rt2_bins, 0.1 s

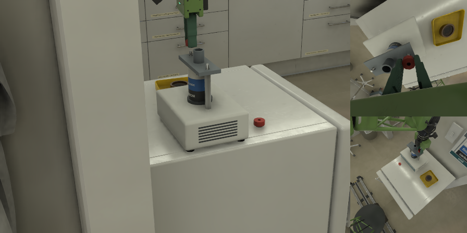R 974 -151 213, -1 0 -100, -38 -92 0, 27. Base. Camera 1713 962 627, -47 -78 -42, -84 54 -4

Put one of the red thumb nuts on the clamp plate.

0 128 128 128 128 127 129 211 128 128 128
